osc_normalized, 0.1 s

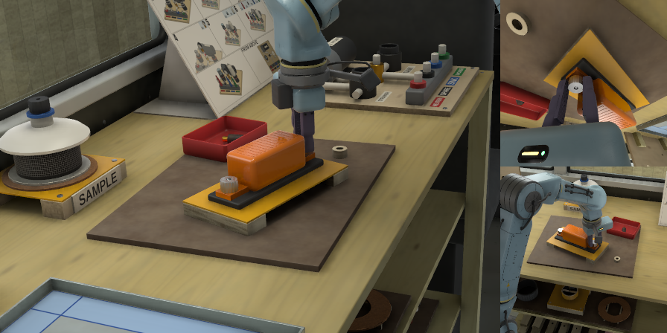R 503 -183 927, 0 0 -100, -67 74 0, 23. Camera 96 807 1331, 42 -83 -38, -90 -43 -6

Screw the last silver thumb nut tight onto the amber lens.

[-0.011, -0.009, 0.000, -0.001, 0.000, 0.296, -0.05]
